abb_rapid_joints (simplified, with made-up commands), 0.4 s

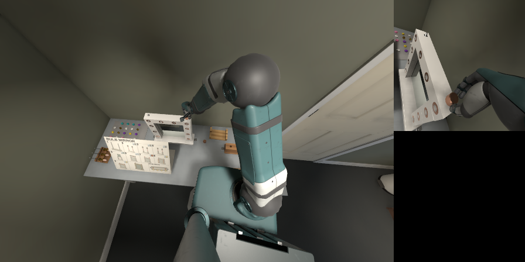R joints -40 31 121 -8 0, 450 347 349, -1 0 -100, 77 64 -1, 22, tips 12 27 125, 21 64 125, 4 64 125. Torso joints 875. Base. Head 12 62. Camera 4 188 1027, 46 10 -88, 22 -98 0
MoveAbsJ [-40.0,30.6,120.6,-7.9,0.3], v10, fine, tool0;
g_MoveTo 22.3;
Set_thumb [11.7,26.6,124.5];
Set_index [20.8,63.6,124.8];
Set_middle [3.9,64.4,124.9];
Set_torso [875.0];
Set_base [0.0,0.0,0.0];
Set_head [12.5,62.0];

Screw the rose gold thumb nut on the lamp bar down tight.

MoveAbsJ [-40.8,30.4,121.0,-8.0,0.1], v20, fine, tool0;
g_MoveTo 20.8;
Set_thumb [16.9,29.8,124.7];
Set_index [20.8,64.3,125.7];
Set_middle [3.8,65.0,124.8];
